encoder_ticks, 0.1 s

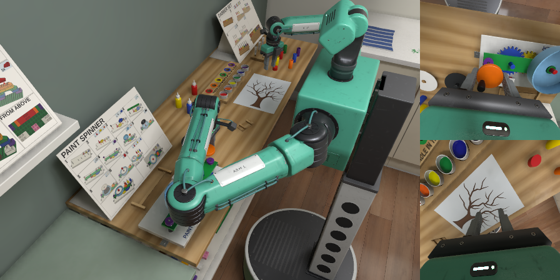R joints 76 90 -76 124 -90 90 62, 414 -459 122, 0 1 -100, -46 -89 -1, 38. L joints 80 56 -78 132 89 -97 72, 424 221 129, 0 0 -100, 5 100 0, 56. Torso joints 681. Base. Camera 0 1052 1050, 33 -66 -68, -90 -44 0
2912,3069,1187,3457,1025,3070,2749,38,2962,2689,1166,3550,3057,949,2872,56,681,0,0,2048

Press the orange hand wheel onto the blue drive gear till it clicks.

2912,3068,1187,3456,1025,3070,2749,38,2950,2768,1176,3565,3059,958,2830,46,681,0,0,2048
